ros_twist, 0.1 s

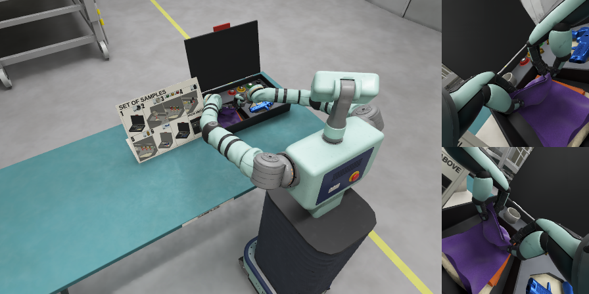R 652 -40 81, 12 18 -98, 99 -2 12, 0, tips 13 35 103, 18 46 105, 3 45 104. L 680 39 82, 2 -25 -97, -90 43 -13, 0, tips 13 -34 103, 17 -45 105, 3 -45 104. Base. Camera -384 678 1180, 57 -34 -75, -52 -86 0

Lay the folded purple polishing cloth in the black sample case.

right_twist: {linear: {x: -0.022, y: 0.007, z: -0.010}, angular: {x: -0.04, y: 0.11, z: -0.02}}
right_gripper: {position: 0.000}
right_thumb: {thumb_x: 0.000, thumb_y: 0.000, thumb_z: 0.000}
right_index: {index_x: 0.000, index_y: 0.000, index_z: 0.000}
right_middle: {middle_x: 0.000, middle_y: 0.000, middle_z: 0.000}
left_twist: {linear: {x: -0.027, y: 0.006, z: -0.012}, angular: {x: 0.05, y: 0.08, z: -0.08}}
left_gripper: {position: 0.000}
left_thumb: {thumb_x: 0.000, thumb_y: 0.000, thumb_z: 0.000}
left_index: {index_x: 0.000, index_y: 0.000, index_z: 0.000}
left_middle: {middle_x: 0.000, middle_y: 0.000, middle_z: 0.000}
cmd_vel: {linear: {x: 0.000, y: 0.000}, angular: {z: 0.00}}
